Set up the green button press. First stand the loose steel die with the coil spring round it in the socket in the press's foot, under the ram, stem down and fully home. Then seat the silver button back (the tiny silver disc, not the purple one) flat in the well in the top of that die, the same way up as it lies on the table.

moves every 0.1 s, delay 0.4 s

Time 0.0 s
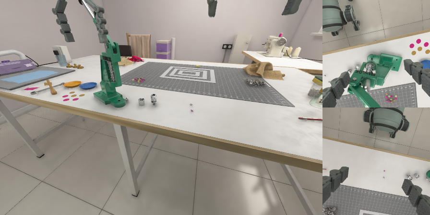C532 R541493322500600500405500531116e576453248 L443506354500600500405500531116e400469285

hold
R499501501
R496506504500501503500
R491515510499503507500
R486525516498506512500
R480533521498509516500
R475539524496512520500
R470543525494515523500
R466544526492518526500e526534528
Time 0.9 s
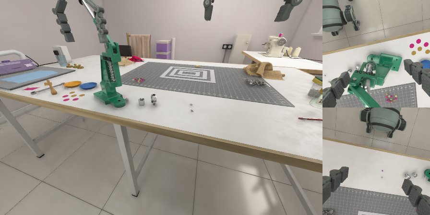C532 R539496324495600499406496533116e577455250 L443506354500600500405500531116e400469285

R465543526489522528500e528540528
R467542526486525528500e527544526
R470539525483527528500e526546523
R474536524481528527500e525546519
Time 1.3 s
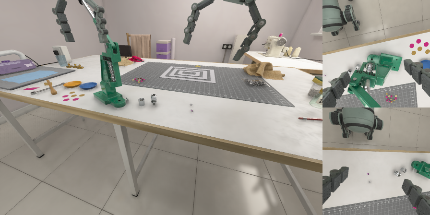C532 R528513334467594496418473550116e585464260 L443506354500600501405500531116e399469285

R480534524480527525500e523546515
R486532522480526522500e520544511
R492529520481523519500e517539506
R496525517483520515500e514534504
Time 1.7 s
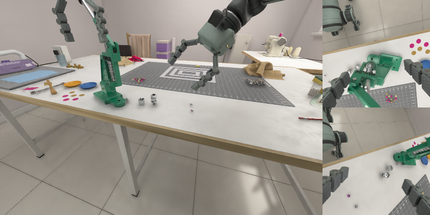C532 R512533347427569499463462585116e598487274 L443506354500600500405500531116e400469285

R498521513486516512500
R500515509490512509500
R501509505494507504500
hold
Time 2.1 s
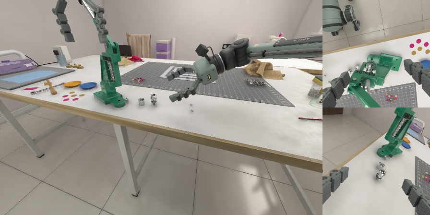C532 R507545355412547510501482598116e603501277 L443506354500600500405500531116e399469285

hold
R500501500500500500500
hold
R499500500500500500460
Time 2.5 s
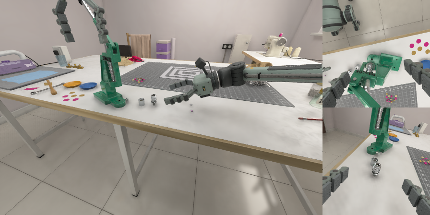C532 R506552359409538519521500598116e607509278 L443506354500600500405500531116e399469285

R494501501500500500460
R489502502500500500460
R487503503
R487503503501500501460
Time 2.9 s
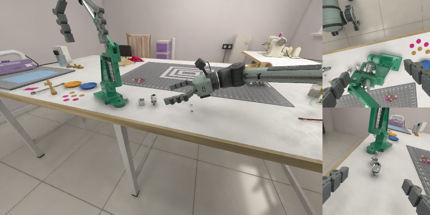C532 R506552359409538519521500598116e607509278 L443506354500600500405500531116e399469285

R488503503501500501460
R489503502500500500460
R489503502500500500464
R491503502
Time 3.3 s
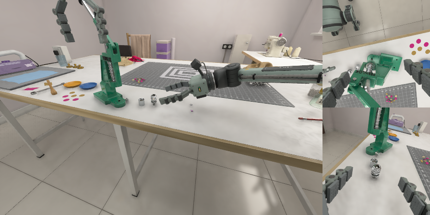C532 R501553360409538519521500598090e604511281 L443506354500600500405500531116e400469285

R491503502
R491502502
hold
hold
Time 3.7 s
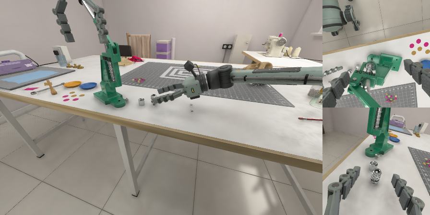C532 R497554361409537519521500598072e601512283 L443506354500600500405500531116e400469285

hold
hold
R500500500500500500460
hold
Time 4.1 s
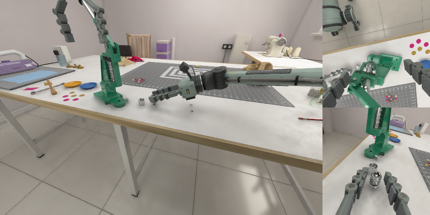C532 R494555362409537520521500598040e599512284 L443506354500600500405500531116e399469285

hold
hold
hold
hold
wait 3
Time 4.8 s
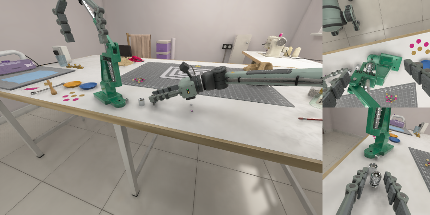C532 R494555362409537520521500598034e600512284 L443506354500600500405500531116e399469285

hold
R500488500
R498477499500501500500
R491476497500505501500
R483484493500509502500
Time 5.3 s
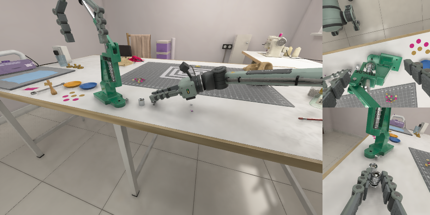C532 R494555362409537520521500598022e600512284 L443506354500600500405500531116e399469285

R476493490501513503500
R471499488502516504500
R469502486502516504500
R469502486502516504500
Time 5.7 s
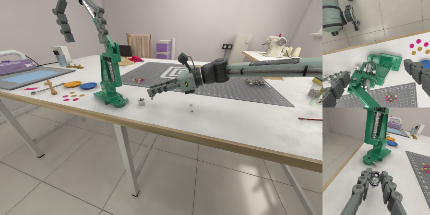C532 R490547361410536526528500596022e600506282 L443506354500600500405500531116e399469285

R468501489502516504500
R469501493502514503500e475502515
R473503500501509502500e477504514
R479504507500504501500e479506512
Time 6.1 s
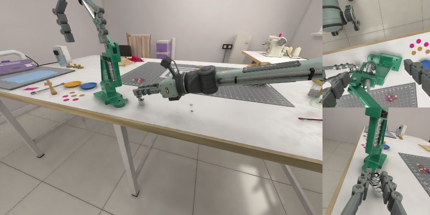C532 R478547356417531546548500588022e598504282 L443506354500600500405500531116e399469285

R483504511
R486504511
R489502510
R491501508
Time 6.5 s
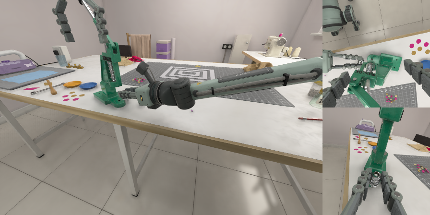C532 R466548354425526560563500578022e589504288 L443506354500600500405500531116e400469285

R492501506
R493501505
R496501504
hold
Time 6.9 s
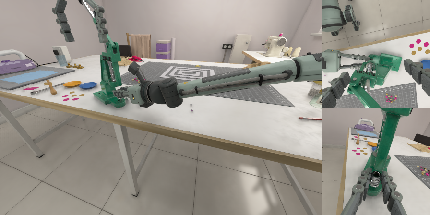C532 R459549359425526560563500578022e580506292 L443506354500600500405500531116e400469285

hold
hold
hold
R501501500
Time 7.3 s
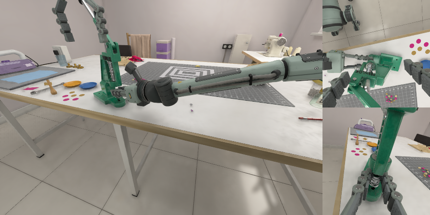C532 R457549361425526561563500578022e578507293 L443506354500600500405500531116e400469285

R501502500
R501503499
hold
R501501499
hold
R501501499
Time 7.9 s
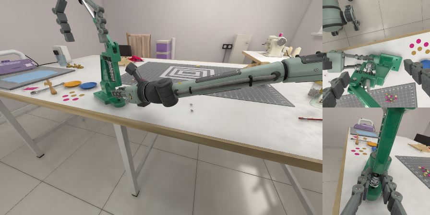C532 R458550361425526561563500578022e579507293 L443506354500600500405500531116e400469285

hold
R501500499
R500501500499500499500
R498501501498500497500
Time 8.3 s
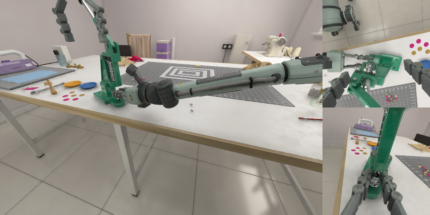C532 R458551360425526561563500578022e579508293 L443506354500600500405500531116e400469285

R497501502496500495500
R497501502495501494500
R497502502496501495500
R498504502
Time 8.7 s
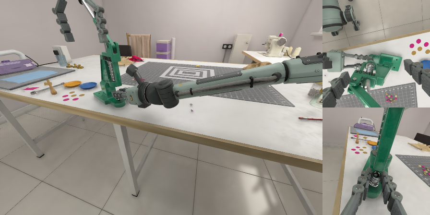C532 R458551360425529560563500578022e578505293 L443506354500600500405500531116e400469285

R500507501
R500508500
R500509500
R500509499
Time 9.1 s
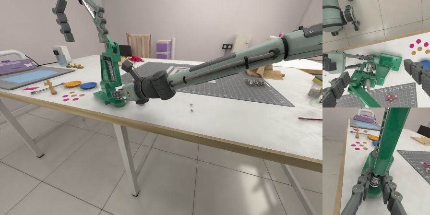C532 R457552361428537559563500577022e572496291 L443506354500600500405500531116e400469285

R500508499
R500510499
R500510499
R500510500
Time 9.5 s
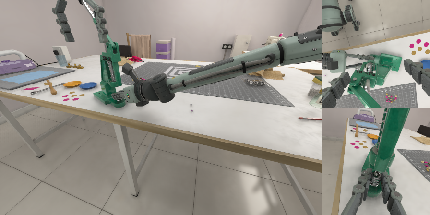C532 R457554362428536559564500577021e572498292 L443506354500600500405500531116e400469285

R500507500
R500504500
R500501500
R500500500
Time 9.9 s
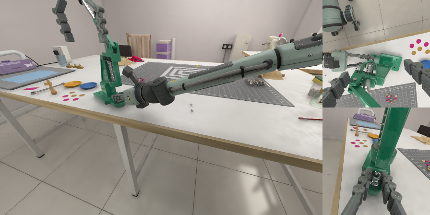C532 R457555362428536559563500577021e572500293 L443506354500600501405500531116e400469285

R501500500
R501499500
R501499500
hold
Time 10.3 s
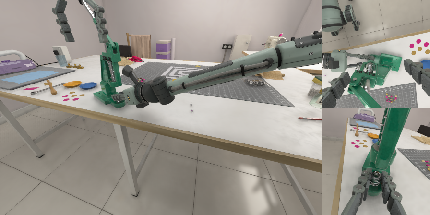C532 R457554362428536559563500577021e572499292 L443506354500600500405500531116e400469285

hold
R501500500500500500512
hold
hold
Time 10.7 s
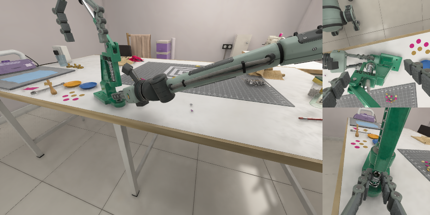C532 R457554361428536559563500577021e572498292 L443506354500600500405500531116e400469285

hold
hold
R499500499
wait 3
R508496493
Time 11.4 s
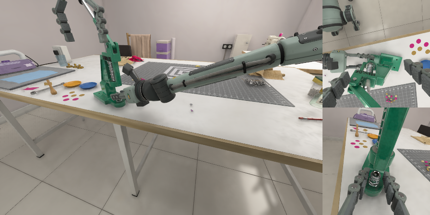C532 R457554361428536559563500577033e572498292 L443506354500600500405500531116e400469285

R517492487
R522489484
R524491485
R533495492500502499500
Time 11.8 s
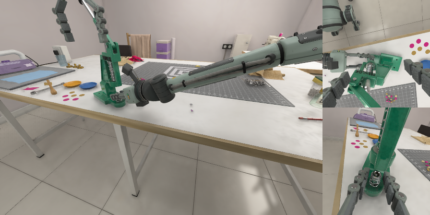C532 R457554361428536559563500577033e572498292 L443506354500600500405500531116e400469285

R543499498500504499500
R548500503500506501500
R550502506500508501500
R551503506501508501500
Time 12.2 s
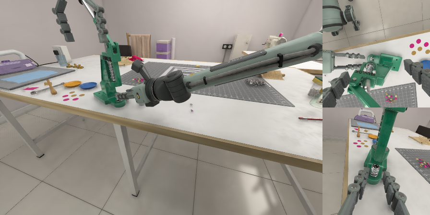C532 R470550354429537560565500576033e584493285 L443506354500600500405500531116e400469285

R551502505502509501500
R551503505501509501500
R551503505501508501500
R551503504501508501500
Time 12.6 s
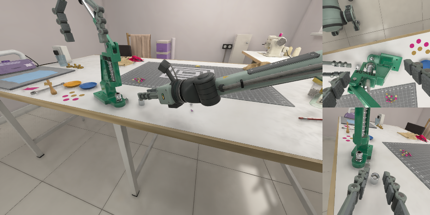C532 R489550356434535567571500570033e596494279 L443506354500600500405500531116e400469285

R551503503501509500500
R547503503501508500500
R542504503501507501500
R529509501500505501500
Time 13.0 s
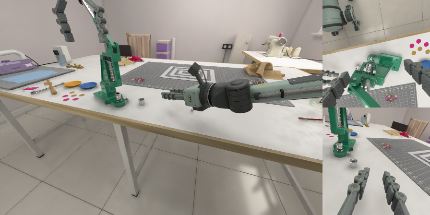C532 R514551358444532576581500559033e614499266 L443506354500600500405500531116e400469285

R516512499500503500500
R507508499
hold
R500500500
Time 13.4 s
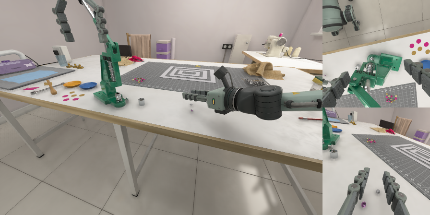C532 R532553358452531582586500551033e622504257 L443506354500600500405500531116e399469285

hold
R500501500500500500489
R499507501
R498514502
R499515503
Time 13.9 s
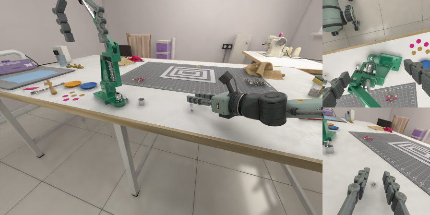C532 R534555358453531582587500550033e624506257 L443506354500600500405500531116e400469285

R499511502
R499508501
R500506501
R500504500
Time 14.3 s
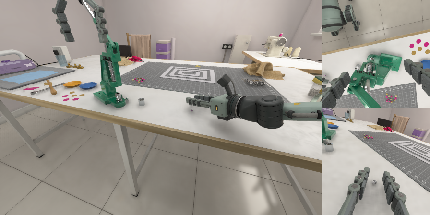C532 R533559358453531582587500550030e624508258 L443506354500600500405500531116e400469285

hold
R500502500
hold
R500502500500500500490
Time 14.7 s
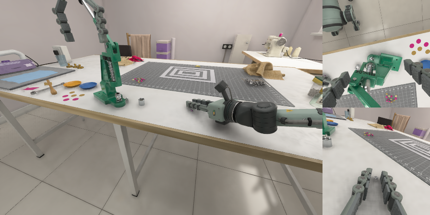C532 R533562359452531582587500550022e624512259 L443506354500600500405500531116e400469285

R500502500500500500490
R500502500499500500490
hold
R500502500500500499488
hold
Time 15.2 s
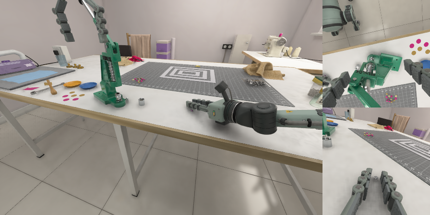C532 R533562359452530583587500550022e624513259 L443506354500600500405500531116e400469285

hold
hold
R500502500499500500497
hold
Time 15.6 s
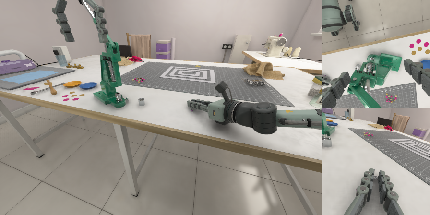C532 R533562359453530583587499550010e624512259 L443506354500600500405500531116e400469285

hold
R500490500
R499479500
R492473500500498500500
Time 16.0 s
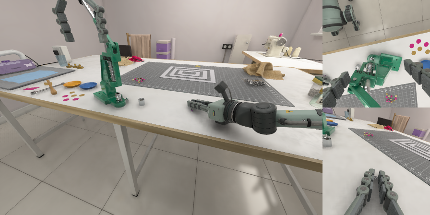C532 R533562359453531583587500550010e624512259 L443506354500600500405500531116e400469285

R483477499500495500500
R470485499500490500500
R457492498500486500500
R451494498500484500500
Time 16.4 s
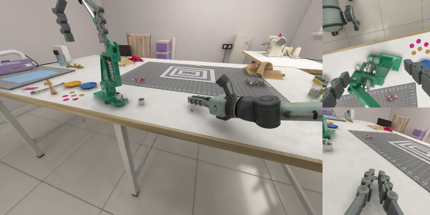C532 R532557359452531582586500550010e623508258 L443506354500600500405500531116e400469285

R451494497500484500500
R451495497500484500500
R452496497500484500500
R452496497500484501500
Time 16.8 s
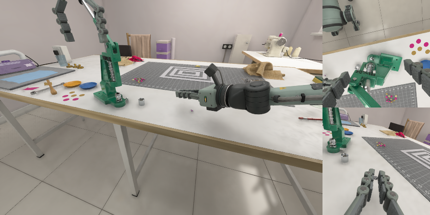C532 R517551359439531573577500564010e618502263 L443506354500600500405500531116e400469285

R452496497500485501500
R454497497501486500500
R457498497501487500500
R466499498500492500500
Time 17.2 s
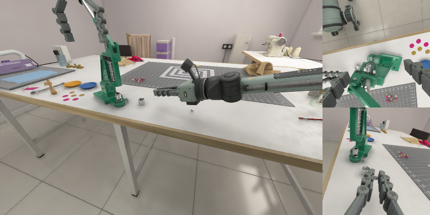C532 R493548357422531554556500583010e606503276 L443506354500600500405500531116e400469285

R475500499500496500500
R487500500
R496500500
hold
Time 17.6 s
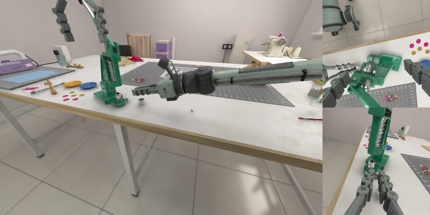C532 R476547356414531539541500591010e597505284 L443506354500600500405500531116e400469285

hold
R494500503500500501500
R486500506
R481501508
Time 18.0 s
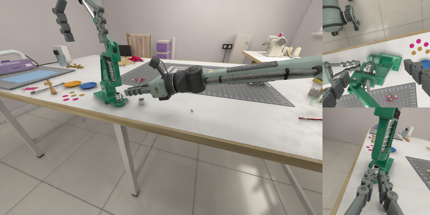C532 R471547356413531538539500592010e592506287 L443506354500600500405500531116e400469285

R481501508
R483502507
R486502506
R489502505
